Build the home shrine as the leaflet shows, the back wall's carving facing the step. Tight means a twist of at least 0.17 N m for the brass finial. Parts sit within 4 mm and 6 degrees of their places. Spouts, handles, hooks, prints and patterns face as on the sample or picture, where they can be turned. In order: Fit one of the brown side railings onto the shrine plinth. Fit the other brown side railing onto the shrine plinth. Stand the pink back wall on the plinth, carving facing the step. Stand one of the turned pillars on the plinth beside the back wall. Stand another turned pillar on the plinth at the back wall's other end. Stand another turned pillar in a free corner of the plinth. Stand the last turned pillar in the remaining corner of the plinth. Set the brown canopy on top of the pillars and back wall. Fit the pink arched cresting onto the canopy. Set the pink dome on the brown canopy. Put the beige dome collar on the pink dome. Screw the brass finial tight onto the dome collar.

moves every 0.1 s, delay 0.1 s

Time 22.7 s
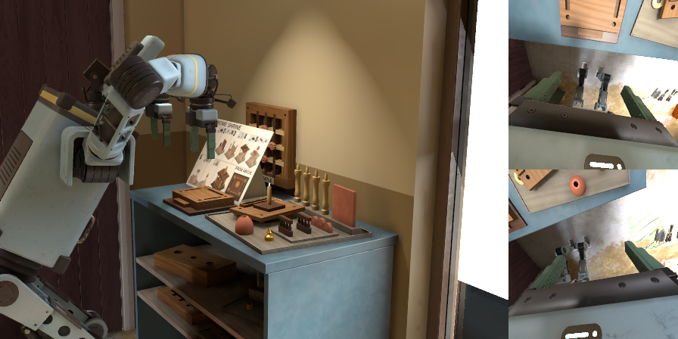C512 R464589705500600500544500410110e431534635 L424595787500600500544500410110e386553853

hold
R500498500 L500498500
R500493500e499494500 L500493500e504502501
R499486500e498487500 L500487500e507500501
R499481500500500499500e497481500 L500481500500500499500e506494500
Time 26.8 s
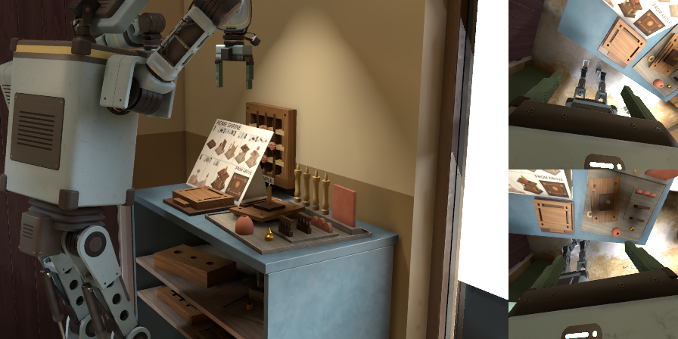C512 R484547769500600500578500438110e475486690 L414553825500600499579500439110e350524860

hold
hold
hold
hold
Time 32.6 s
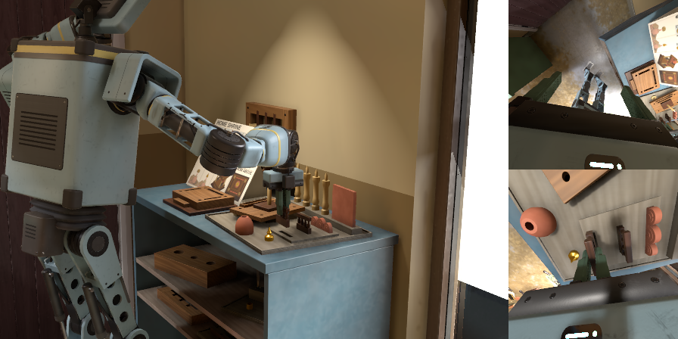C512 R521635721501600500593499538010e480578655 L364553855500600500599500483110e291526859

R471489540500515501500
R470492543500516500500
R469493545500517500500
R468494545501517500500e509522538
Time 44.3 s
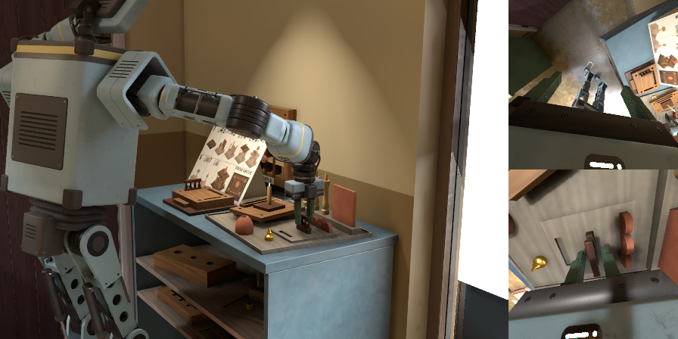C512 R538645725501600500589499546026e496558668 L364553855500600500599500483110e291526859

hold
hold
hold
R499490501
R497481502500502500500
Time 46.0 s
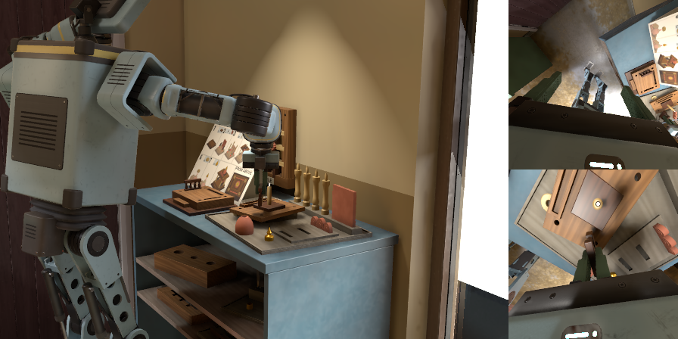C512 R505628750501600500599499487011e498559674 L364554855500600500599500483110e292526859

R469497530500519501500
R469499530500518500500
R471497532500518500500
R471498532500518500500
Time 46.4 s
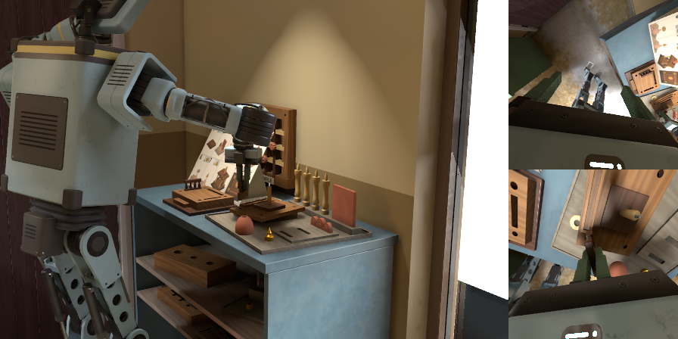C512 R493627761500600500593500463011e501567687 L364553855500600500599500483110e292526859

R472498533500519500500
R472498534500519500500
R473498535500518500500
R474498534500518500500e493512543
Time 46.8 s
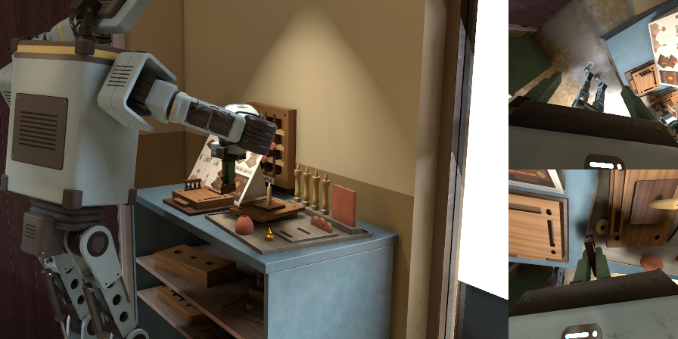C512 R480626776500600500579500439011e501576704 L364553855500600500599500483110e292526859

R476498533500517500500e492509540
R478501530500516500500e490509536
R483511523500512500500
R489520516501508500500
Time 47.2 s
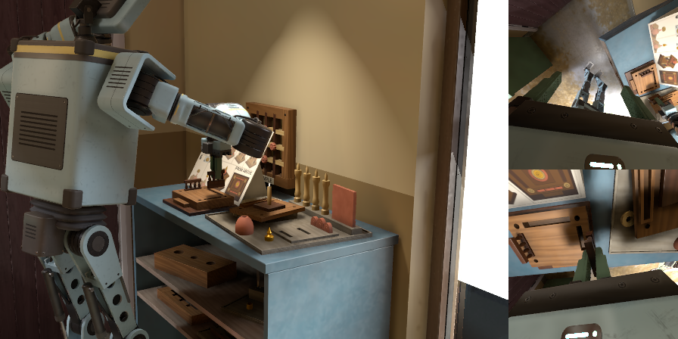C512 R468626792500600499558499419011e498581722 L364553855500600500599500483110e291526859

R494521508501504500500
R498515502
R500507500
hold
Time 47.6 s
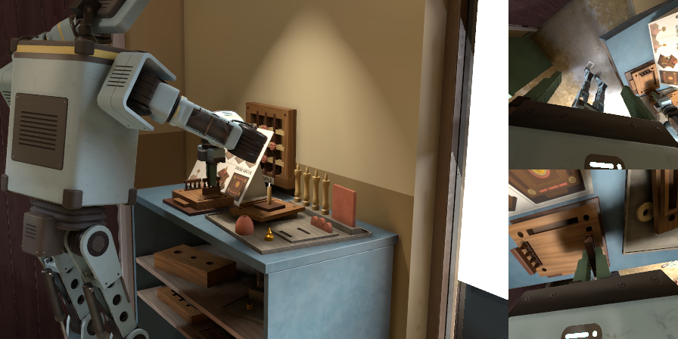C512 R465633797500600500552500415011e495585726 L364553855500600500599500483110e291526859

R500500500
hold
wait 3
R501501501
R502502502500501499500
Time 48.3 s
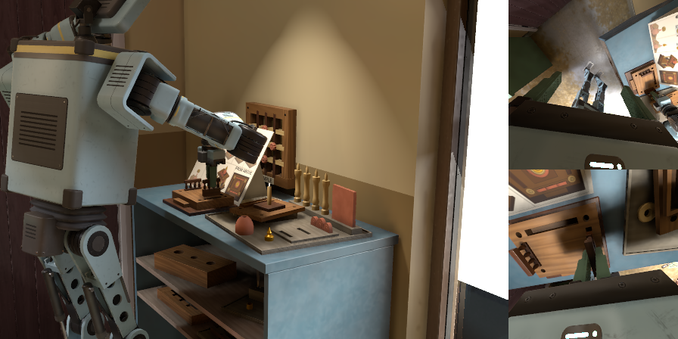C512 R465634797500600500552500415011e495585726 L364553855500600500599500483110e291526859

R502504502
R501505501
R500505500
R500505500
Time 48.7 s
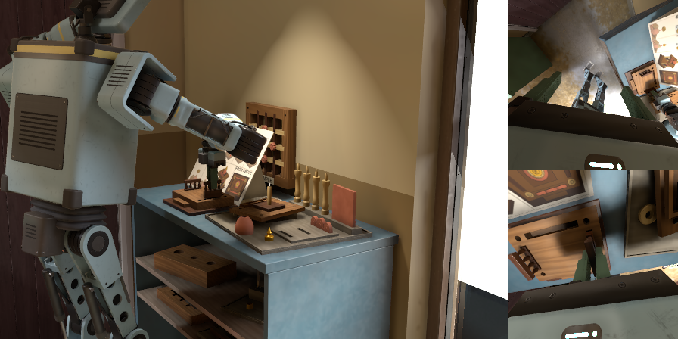C512 R466636797501600500551499414011e494586726 L364553855500600500599500483110e291526859

R500505500
R499505500
R500506499
R500507499500500500500
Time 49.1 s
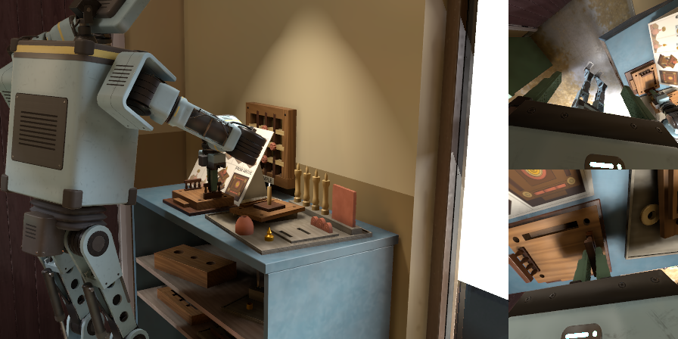C512 R466637798501600500551500414011e494587726 L364553855500600500599500483110e291526859

R500508499
R499509498
R499510498
R499510498
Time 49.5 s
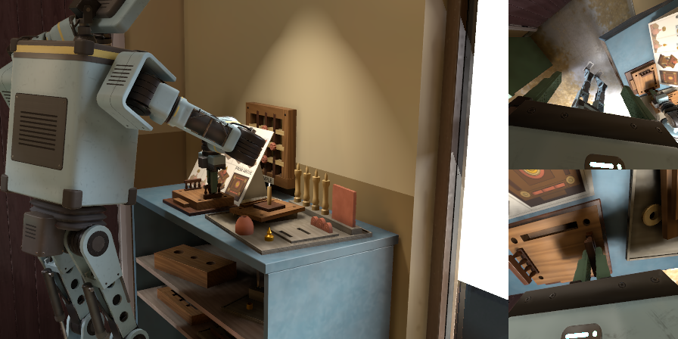C512 R466639798501600501551500414011e494587725 L364553855500600500599500483110e291526858

R499510498499500500500
R499510498
R499511497
R499511497
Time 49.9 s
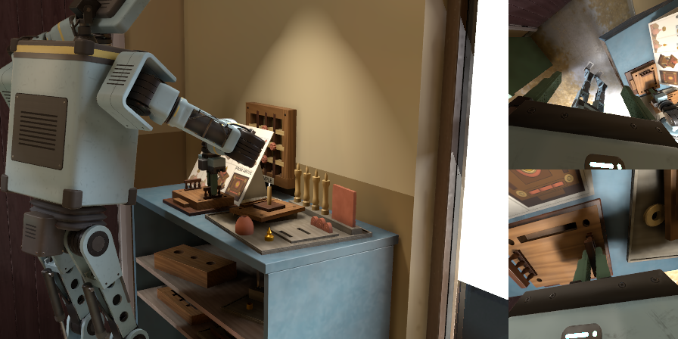C512 R466641798501600501551500414011e493588725 L364554855500600500599500483110e291526859

R499511497
R499513497
R499514496
hold
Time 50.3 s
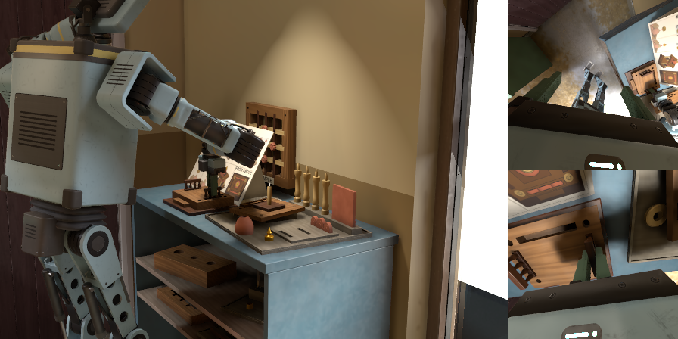C512 R466641798501600501551500414011e493588725 L364553855500600500599500483110e291526858

hold
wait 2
R499507497
R499501499
R499500499
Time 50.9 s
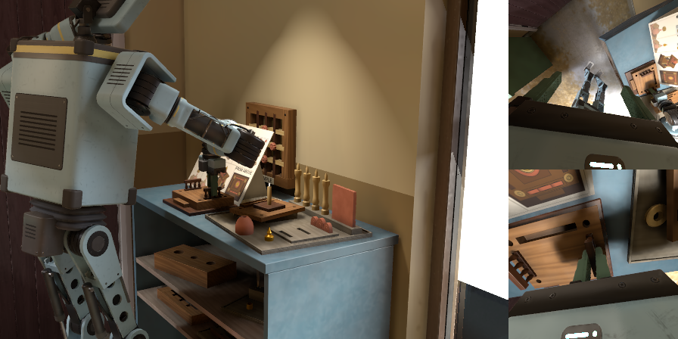C512 R466642798501600501551500414011e493589725 L364554855500600500599500483110e291526859

R499500499500500500519
hold
R500499500
hold
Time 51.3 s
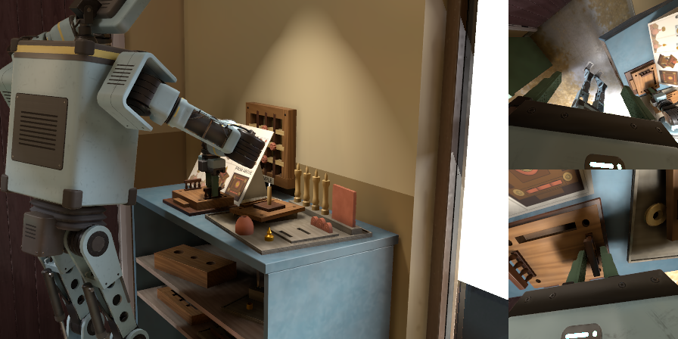C512 R466642797501600501551500414026e493589725 L364553855500600500599500483110e291526859

hold
hold
hold
R500491500
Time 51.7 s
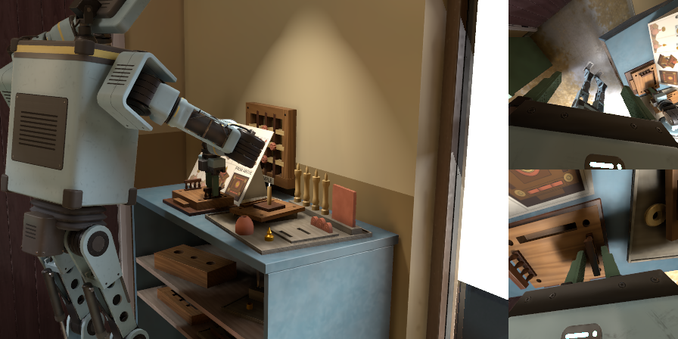C512 R466641797501600501551500414030e493588725 L364553855500600500599500483110e291526859

R501480499499500500504
R505471497499502500500
R510469494500505500500e509484496
R520476488500509500500
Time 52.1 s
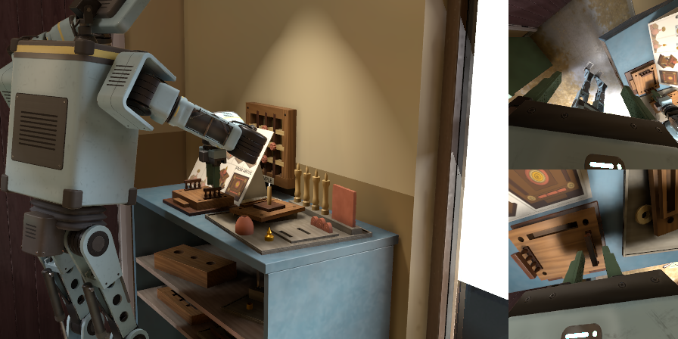C512 R467632797501600500549499413034e495586726 L364553855500600500599500483110e291526859

R530486483500514500500
R537492479500517501500
R541492477500519501500
R543491476500519500500
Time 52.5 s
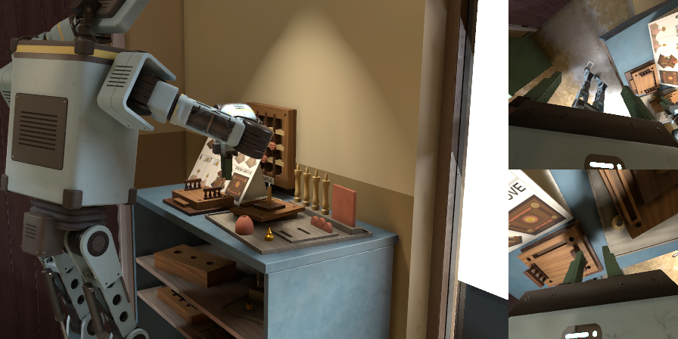C512 R480625789501600500530500404034e499580716 L364553855500600500599500483110e291526859

R543491476500519500500
R542492477500519500500
R542492477500519500500
R543492476500519500500
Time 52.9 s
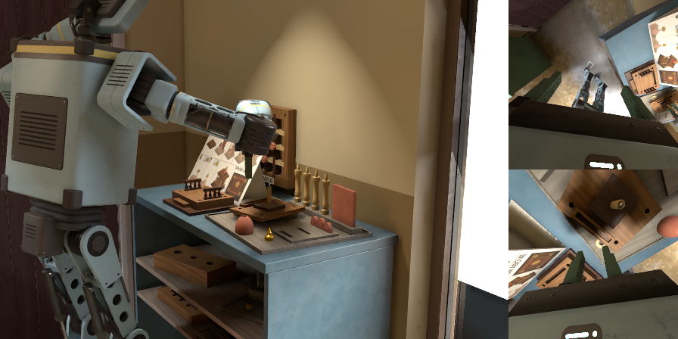C512 R499621778501600500501500400034e501575703 L364553855500600500599500483110e291526858

R543492476500520500500e502484478
R543493476500519500500
R543493477500519500500
R543494476500519500500
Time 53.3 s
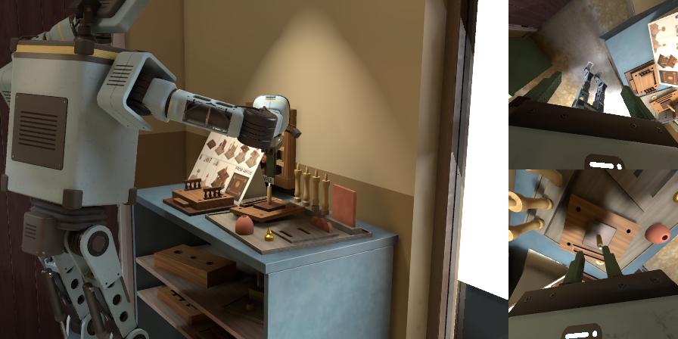C512 R517617767500600500472501404034e502569693 L364553855500600500599500483110e291526858

R542493476500519500500
R543493476500519500500
R543493477499519500500
R543493476499519500500
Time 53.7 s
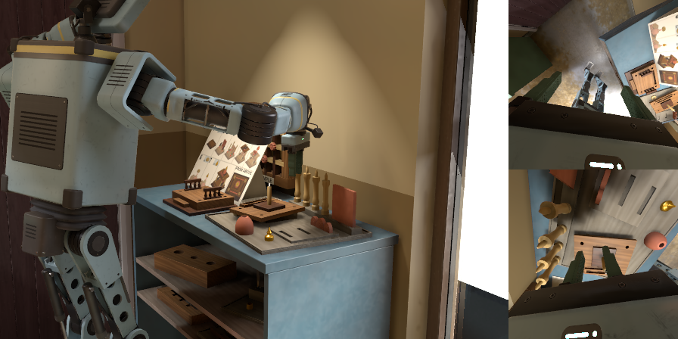C512 R536615757500600500446500416034e502565688 L364553855500600500599500483110e291526858

R543493476500519499500
R543493476500520499500
R543492477500519499500
R541493478500518499500
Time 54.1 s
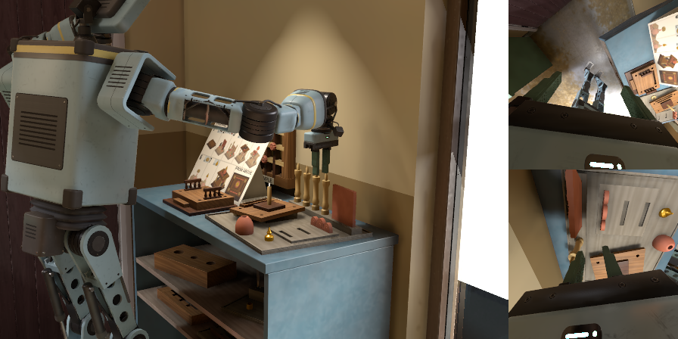C512 R552612747499600500426500432034e502564689 L364553855500600500599500483110e291526858

R538495479499517499500
R531506483499514499500
R522517489500509499500
R511519494500504499500
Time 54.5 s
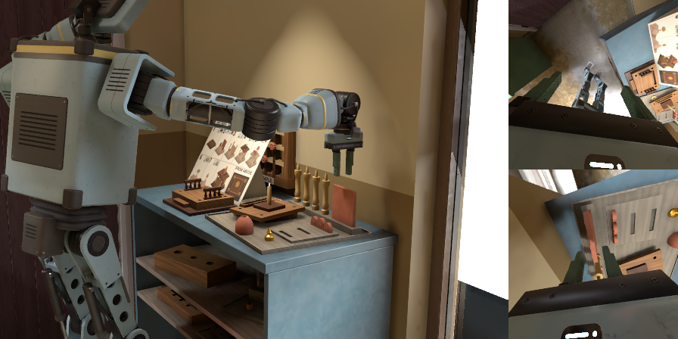C512 R567611738499600500412499453034e504563696 L364553855500600500599500483110e291526858

R504515498e500501502
R501509500e500499500
R500503500500500500500
hold
